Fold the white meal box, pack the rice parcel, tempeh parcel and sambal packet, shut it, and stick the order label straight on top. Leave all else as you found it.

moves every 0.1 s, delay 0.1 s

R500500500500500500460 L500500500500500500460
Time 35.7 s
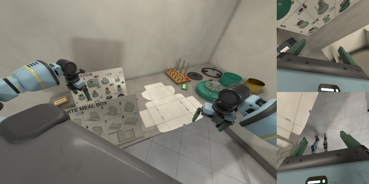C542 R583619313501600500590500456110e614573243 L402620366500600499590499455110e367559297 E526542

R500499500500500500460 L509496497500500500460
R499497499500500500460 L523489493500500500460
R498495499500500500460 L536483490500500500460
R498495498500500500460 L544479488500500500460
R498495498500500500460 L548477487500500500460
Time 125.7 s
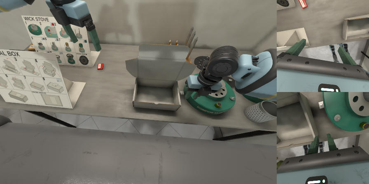C558 R559607306500600500600500491028e623554263 L446558336500600500588500452109e386524291 E505558

B497511495
B497513495
B497514494
B496515494
B496516493
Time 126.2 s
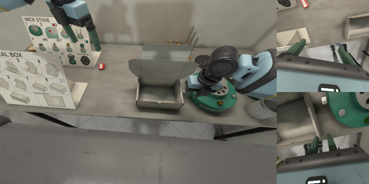C558 R559607306500600500600500491028e622554263 L446558336500600500588500452109e386525291 E505558

B496517493
B496519492
B495520492
B495521491
B495522490
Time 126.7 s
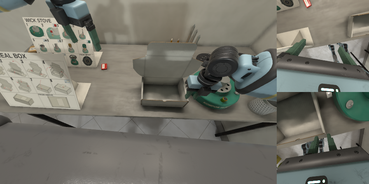C558 R559607306500600500600500491028e622554263 L446558336500600500588500452109e386525291 E505558

B495523490
B494524490
B494525489
B494527488
B494528488
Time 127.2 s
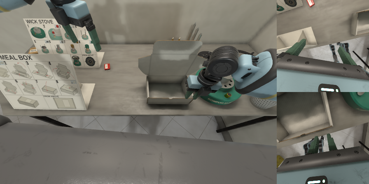C558 R559607306500600500600500491028e623554264 L446558336500600500588500452109e387525291 E505558

B494528488
B493529488
R500500500 B493530488
B493531487
B493532486
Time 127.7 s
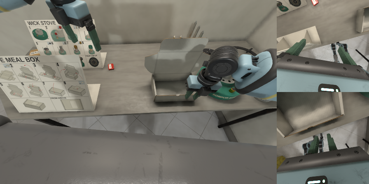C558 R559607306500600500600500491028e622554263 L446558336500600500588500452109e386525292 E505558

B492533486
B492534486
B492535485
B492535485
B492536485
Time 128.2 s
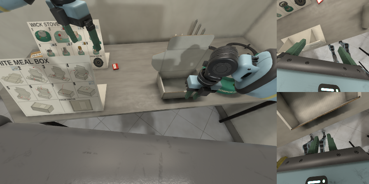C558 R559607306500600500600500491028e622554263 L446558336500600500588500452109e386525292 E505558

B492537484
B492537484
B492537484
B491538484
B491539483
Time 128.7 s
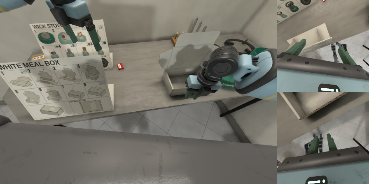C558 R559607306500600500600500491028e622554263 L446558336500600500588500452109e386524291 E505558

B491540483
B491540483
B491540483
B491541483
B491541483
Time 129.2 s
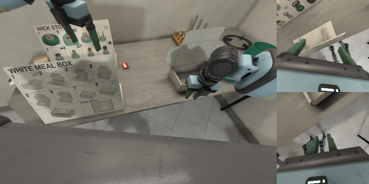C558 R559607306500600500600500491028e622554263 L446558336500600500588500452109e386525292 E505558

B491541482
B491542482
B490542482
B490542482
B490542482
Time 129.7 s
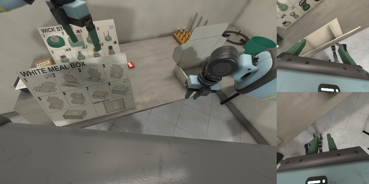C558 R559607306500600500600500491028e624554264 L446558336500600500588500452109e388525291 E505558

B491543482
B491542482
B491542482
B490542482
B490542482
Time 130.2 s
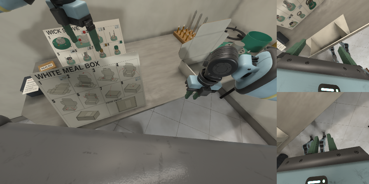C558 R559607306500600500600500491028e622554263 L446558336500600500588500452109e386525291 E505558

B491542482
B491542482
B491542483
B491541483
B491541482
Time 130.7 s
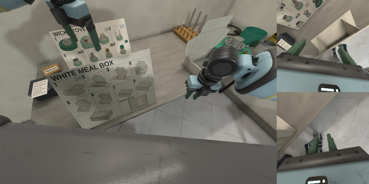C558 R559607306500600500600500491028e622554263 L446558336500600500588500452109e386525292 E505558

B490541482
B490541483
B491540483
B491540483
B491540483
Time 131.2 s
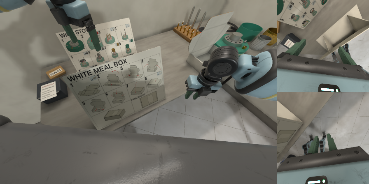C558 R559607306500600500600500491028e624554264 L446558336500600500588500452109e388525291 E505558

B492539484
B492538484
B491537484
B491537484
B492536484
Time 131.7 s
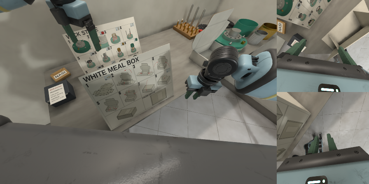C558 R559607306500600500600500491028e622554263 L446558336500600500588500452109e386525292 E505558

B492535485
B492535485
B492535486
B493534486
B493532486
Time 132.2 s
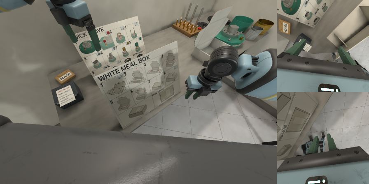C558 R559607306500600500600500491028e622554263 L446558336500600500588500452109e386525292 E505558

B493531486
B493530487
B493530487
B493529488
B493528488
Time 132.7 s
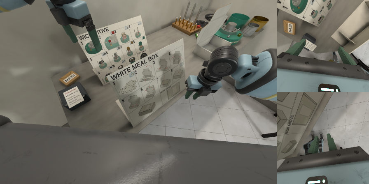C558 R559607306500600500600500491028e622554263 L446558336500600500588500452109e386525292 E505558

B494527489
B494526489
B494525489
B495524490
B495523490
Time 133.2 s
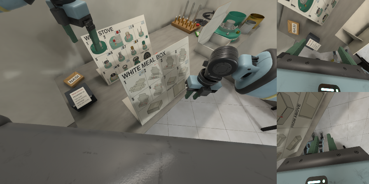C558 R559607306500600500600500491028e623554263 L446558336500600500588500452109e387525291 E505558

B495522491
B495520491
B496519492
B496518492
B496517493
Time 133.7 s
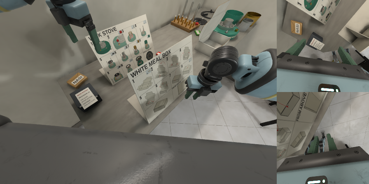C558 R559607306500600500600500491028e622554263 L446558336500600500588500452109e386525292 E505558

B496515494
B497514494
B497513494
B497512495
B497511496
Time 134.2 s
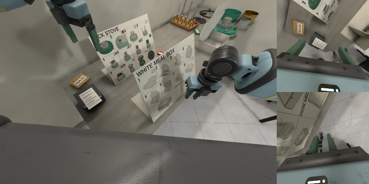C558 R559607306500600500600500491028e622554263 L446558336500600500588500452109e386525291 E505558

B498509496
B498508496
B498507497
B499505498
B499504498
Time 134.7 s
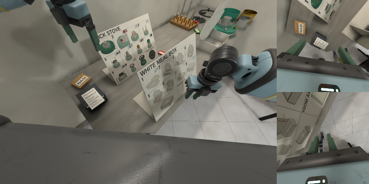C558 R559607306500600500600500491028e623554263 L446558336500600500588500452109e386525291 E505558

hold
B500501499
hold
hold
hold
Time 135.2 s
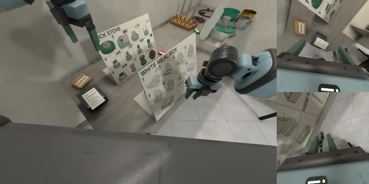C558 R559607306500600500600500491028e622554263 L446558336500600500588500452109e386525291 E505558

hold
L491512503
L482525507
L474535510
L471539512
L470540512
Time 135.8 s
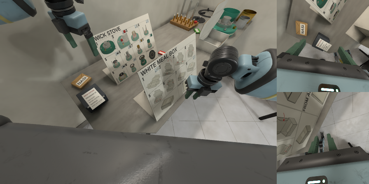C558 R559607306500600500600500491028e622554263 L438570339501600500588499453109e380532289 E505558

L470540512e486514490
L470541512
L470541512501499501500
L470541511
L470540512
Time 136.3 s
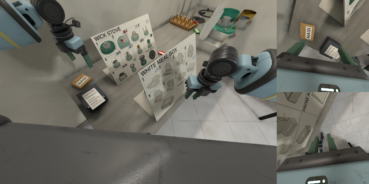C558 R559607306500600500600500491028e622554263 L422592346500600500588500453109e374541284 E505558

L470540512
L470541512
L470540511
L472537511e501511500
L476531509
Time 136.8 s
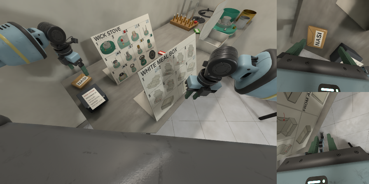C558 R559607306500600500600500491028e622554263 L406613352500600500588499453109e373549283 E505558

L483523507
L491513504
L497504502
hold
hold
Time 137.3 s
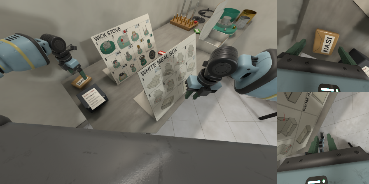C558 R559607306500600500600500491028e622554263 L400622355500600500588500453109e374551284 E505558

L502508492500500501496
L504518486
L503524489
L501523497500500500496
L500520500
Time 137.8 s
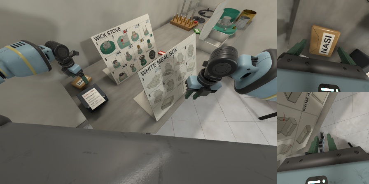C558 R559607306500600500600500491028e622554263 L401631351499600500588500453101e373555282 E505558

L500514500500500500496
L500507500
L500502500500500500496
hold
L500500500500500500496
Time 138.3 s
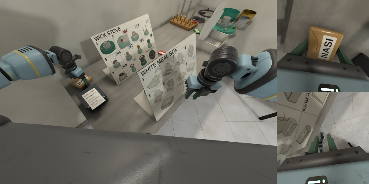C558 R559607306500600500600500491028e622554263 L401634351499600500588500453093e374557282 E505558

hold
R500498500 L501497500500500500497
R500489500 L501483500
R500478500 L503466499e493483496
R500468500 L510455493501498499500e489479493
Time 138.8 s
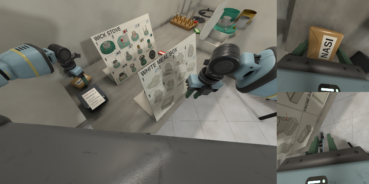C558 R559602306500600500600500491028e622552263 L401628351499600500588501453090e372553281 E505558

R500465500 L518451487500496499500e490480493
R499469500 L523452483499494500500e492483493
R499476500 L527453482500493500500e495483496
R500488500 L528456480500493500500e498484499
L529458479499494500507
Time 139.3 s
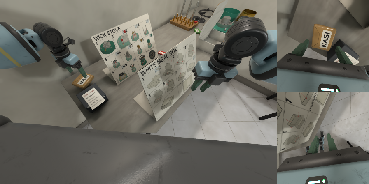C558 R559588306500600500600500491028e622547265 L413602342499600501593501463087e368543279 E505558

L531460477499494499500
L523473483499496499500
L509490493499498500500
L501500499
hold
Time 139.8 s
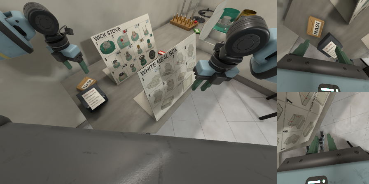C558 R559588306500600500600500491028e622547265 L422591335500600500595500469087e369540279 E505558

hold
L493512506500501500522
L486524513500502500500
L480534518500503500500
L479539519500503500500
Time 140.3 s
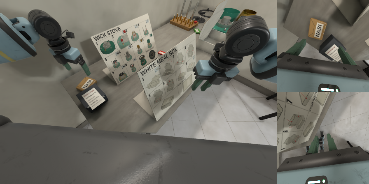C558 R559588306500600500600500491028e622547265 L417599340500600500594500466109e369543279 E505558

L483543516501503500500
L488544511501503500500
L494539505500503500500e504511503
L498530502
L500516500501501500500
